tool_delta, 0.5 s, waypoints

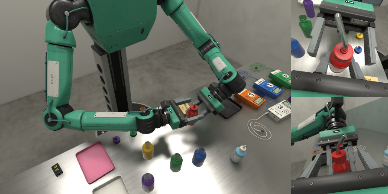R 184 558 492, 94 3 33, 33 0 -94, 86. L 181 600 491, -72 64 -26, -33 0 94, 43. Camera 711, -2 70 71, 100 2 0

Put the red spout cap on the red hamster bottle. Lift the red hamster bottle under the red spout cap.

R500499497500486500499 L500500500500500500490
